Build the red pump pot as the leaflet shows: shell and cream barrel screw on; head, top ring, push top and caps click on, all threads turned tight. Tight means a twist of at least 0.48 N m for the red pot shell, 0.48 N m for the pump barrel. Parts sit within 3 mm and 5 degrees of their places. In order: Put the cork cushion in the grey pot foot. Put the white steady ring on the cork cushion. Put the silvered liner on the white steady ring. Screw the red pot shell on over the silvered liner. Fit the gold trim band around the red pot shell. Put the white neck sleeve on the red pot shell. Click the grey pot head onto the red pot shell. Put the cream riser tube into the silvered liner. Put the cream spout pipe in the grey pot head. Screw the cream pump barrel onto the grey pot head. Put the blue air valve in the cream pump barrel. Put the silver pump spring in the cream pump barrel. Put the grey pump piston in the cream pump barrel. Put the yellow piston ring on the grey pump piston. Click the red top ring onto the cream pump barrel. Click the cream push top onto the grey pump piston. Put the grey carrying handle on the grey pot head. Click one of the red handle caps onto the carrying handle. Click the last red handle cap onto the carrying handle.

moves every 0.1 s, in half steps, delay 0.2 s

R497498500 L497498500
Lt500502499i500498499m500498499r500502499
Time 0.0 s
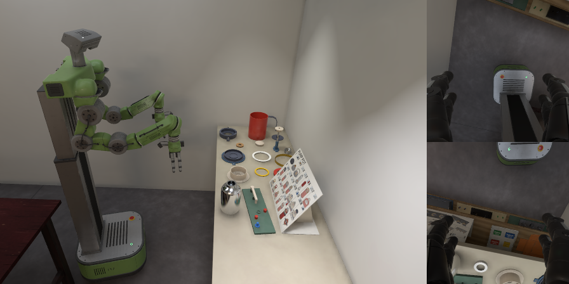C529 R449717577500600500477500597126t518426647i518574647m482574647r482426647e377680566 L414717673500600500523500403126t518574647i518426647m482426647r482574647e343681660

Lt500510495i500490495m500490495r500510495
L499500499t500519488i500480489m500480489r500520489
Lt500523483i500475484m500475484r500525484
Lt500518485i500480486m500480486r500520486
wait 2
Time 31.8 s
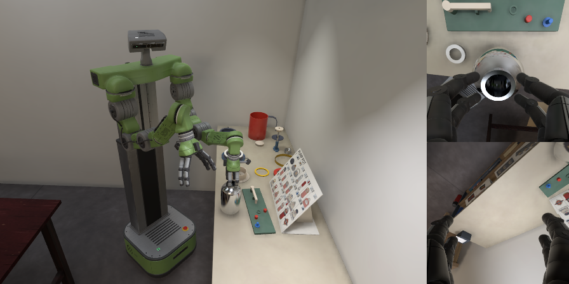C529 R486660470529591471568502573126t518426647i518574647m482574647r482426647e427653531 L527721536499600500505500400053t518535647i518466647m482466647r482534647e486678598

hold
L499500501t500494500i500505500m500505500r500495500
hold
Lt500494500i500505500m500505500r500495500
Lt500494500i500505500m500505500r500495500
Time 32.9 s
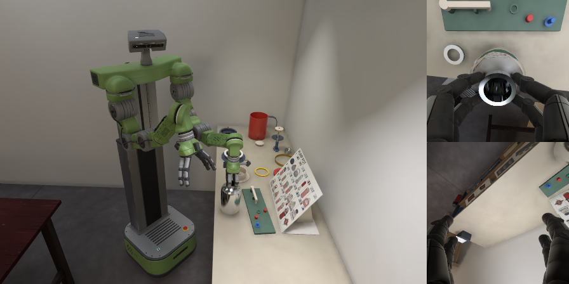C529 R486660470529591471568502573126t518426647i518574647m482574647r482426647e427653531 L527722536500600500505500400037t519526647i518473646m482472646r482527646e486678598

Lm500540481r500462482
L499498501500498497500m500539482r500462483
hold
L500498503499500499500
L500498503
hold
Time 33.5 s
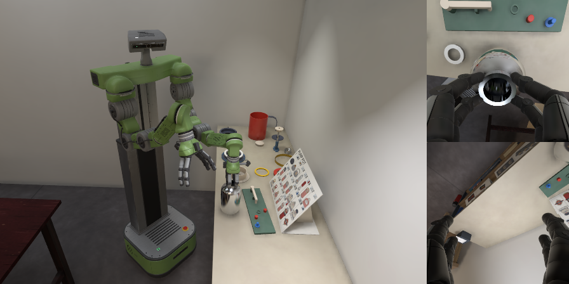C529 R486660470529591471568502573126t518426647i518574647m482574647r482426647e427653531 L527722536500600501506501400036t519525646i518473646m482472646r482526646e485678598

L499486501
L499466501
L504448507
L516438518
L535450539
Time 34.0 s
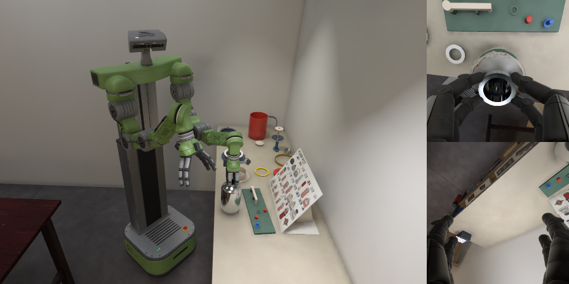C529 R486660470529591471568502573126t518426647i518574647m482574647r482426647e427653531 L528717536500600500506500400036t519525646i518473646m482473646r482526646e486675598

L557468559
L570476575
L573466580i501539482m501540481r501462483
L567458583503500500500
L559456581
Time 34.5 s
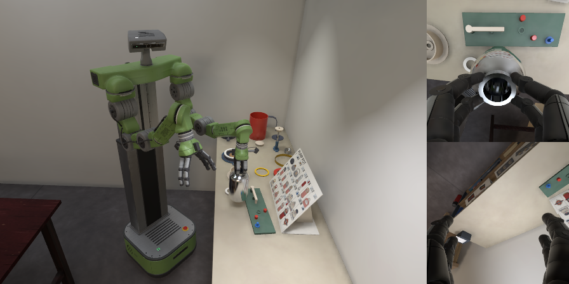C529 R486660470529591471568502573126t518426647i518574647m482574647r482426647e427653531 L542707551500600500506500400036t519525646i518473646m482473646r482526646e492669605

L547460570
L534470551
L519480532
hold
L500494503
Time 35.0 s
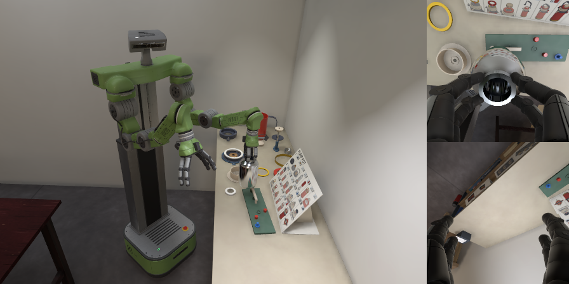C529 R486660470529591471568502573126t518426647i518574647m482574647r482426647e427653531 L554700566500600501506501400036t519525646i518473646m482473646r482526646e496662611

hold
Le496482502
hold
L497496503
hold
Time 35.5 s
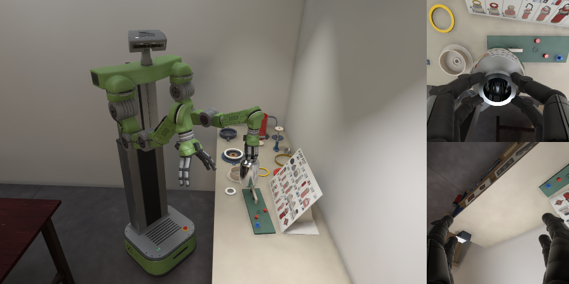C529 R486660470529591471568502573126t518426647i518574647m482574647r482426647e427653531 L554699566500600501506501400036t519525646i518473646m482473646r482526646e496660611

Lt499473489i501539482m501540481r501462483 B498501500
Li501539482m501540481r501462483 B494506500
Li501539482m501540481r501462483 B487512500
Li501539482m501540481r501462483 B479519500
Li501539482m501540481r501462483 B471525500
Li502539482m502540481r502462483 B465531500
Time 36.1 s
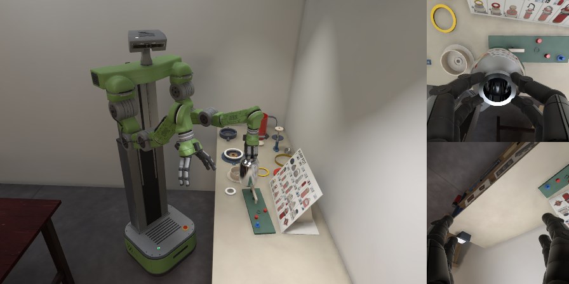C529 R485661473529591471568502573126t518426647i518574647m482574647r482426647e426653537 L554700570500600502506502400036t519525646i518473646m482473646r482526646e495660618

Li502539482m502540481r502462483 B460535500
Li502539482m502540481r502462483 B455539501
Li502539482m502540481r502462483 B451543501
Li502539482m502540481r502462483 B449546500
Li502539482m502540481r502462483 B447547500
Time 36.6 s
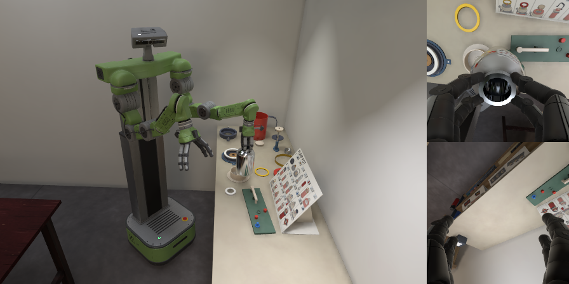C529 R483660501529591471568502573126t518426647i518574647m482574647r482426647e423653566 L551699598500600501506501400036t519525646i518473646m482473646r482526646e492660647

Li502539482m502540481r502462483 B446548500
Li502539482m502540481r502462483 B446548501
Li502539482m502540481r502462483 B447547500
Li502539482m502540481r502462483 B450544500
Lt498473489i502539482m502540481r502462483 B454541500
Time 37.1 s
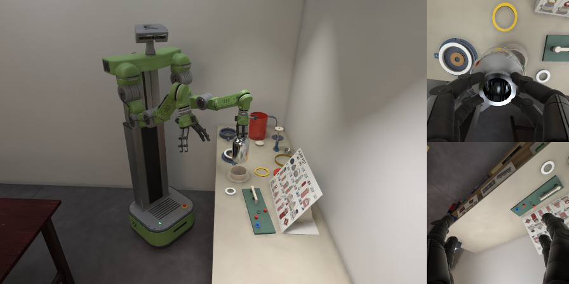C529 R479660539529591471568502573126t518426647i518574647m482574647r482426647e420653603 L548699635500600501506501400036t519525646i518473646m482473646r482526646e489660683

Li502539481m502540481r502462483 B458537501
Li502539482m502540481r502462484 B462533501
Li502539481m502540481r502463483 B468528500
Li502539481m502540481r502463483 B476522500
Li502539482m502540481r502463483 B482516500
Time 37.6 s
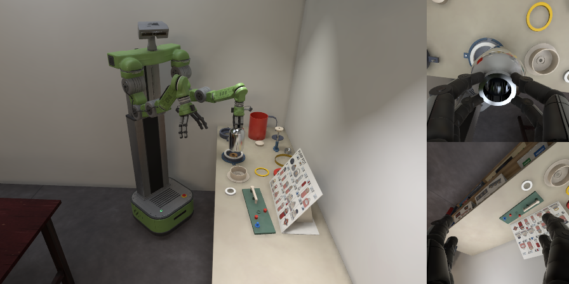C529 R477660569529591471568502573126t518426647i518574647m482574647r482426647e417653630 L545700666500600501506501400036t519525646i518473646m482473646r482526646e486660711

Li502539482m502540481r502463483 B490509500
Li502539482m502540481r502463483
Li502539482m502540481r502463483
Li502539481m502540480r502463483
Li502539481m502540480r502463483
